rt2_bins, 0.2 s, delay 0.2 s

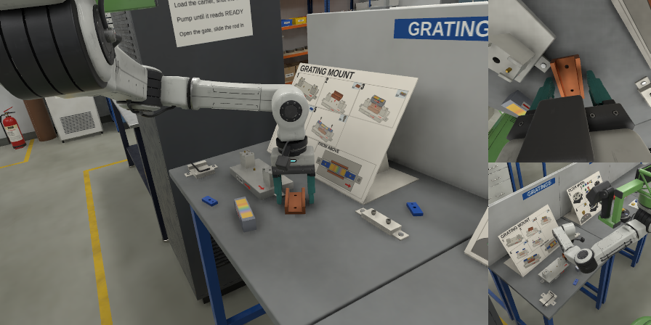R 697 208 20, 0 0 -100, 90 -43 0, 65. Base. Camera 425 -443 447, 21 88 -42, 95 -28 -11

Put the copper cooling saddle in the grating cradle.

0 128 128 127 128 128 129 79 128 128 128
